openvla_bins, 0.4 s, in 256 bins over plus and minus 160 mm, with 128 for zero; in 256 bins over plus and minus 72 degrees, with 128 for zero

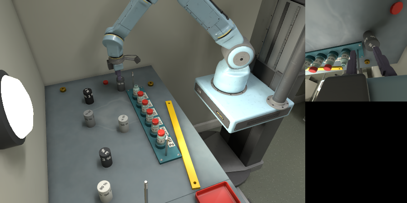R -158 -116 1089, 1 75 66, -35 -62 70, 38. Camera 736, 0 -76 -65

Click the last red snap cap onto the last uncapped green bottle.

79 110 176 127 127 129 133
